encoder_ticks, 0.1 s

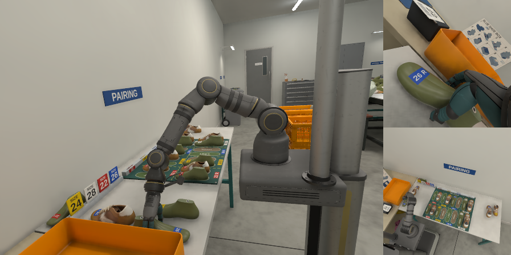R joints -4 56 35 93 14 22 -80, 423 330 20, 0 0 -100, 2 100 0, 61, tips 13 2 105, 18 76 106, 3 77 105. Torso joints 586. Base. Camera 150 776 464, 27 -93 -24, -96 -25 -9
2005,2685,2447,3108,2212,2294,1134,61,13,2,105,18,76,106,3,77,105,586,0,0,2048

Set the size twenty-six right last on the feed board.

2006,2685,2448,3109,2212,2294,1133,55,13,7,105,18,72,106,3,72,105,586,0,0,2048
